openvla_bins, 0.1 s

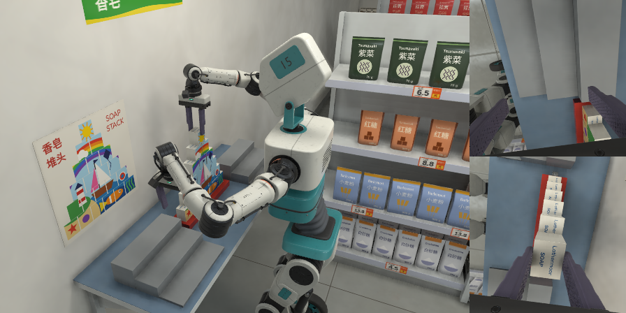R -166 -112 1625, 2 88 47, -91 -18 38, 46. L -197 192 1360, 9 79 61, -91 -18 38, 128. Base. Camera 1059, -2 -88 -48

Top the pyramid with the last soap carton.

128 130 128 128 128 128 131 128 128 128 128 128 128 255 128 128 128
